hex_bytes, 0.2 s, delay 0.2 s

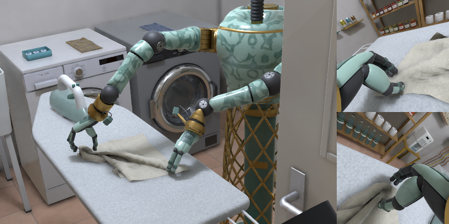R -309 730 1321, -1 100 0, -100 -1 2, 49, tips 13 8 105, 18 70 105, 3 70 105. L -30 749 1214, -40 92 1, 24 10 97, 24, tips 14 -21 104, 18 -59 105, 4 -58 105. Camera 1642, -2 42 91, 100 6 0

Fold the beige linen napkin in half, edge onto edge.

80280078180080080063D8008008008008008008008008007FC7F87F2800800800AEF800800800800800800800800800
